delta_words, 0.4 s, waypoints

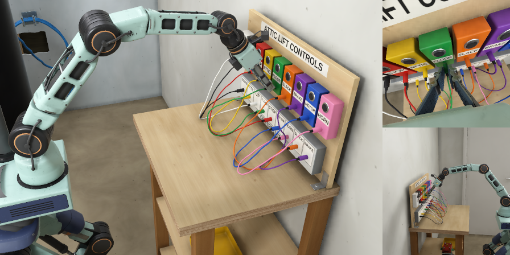R 249 605 1169, 58 79 19, 32 0 -95, 13. Base. Camera 823, 0 55 83, 100 0 0

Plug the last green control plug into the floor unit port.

R right 17 away 6 tipaway 1 tipright 2 close 13 B500500500
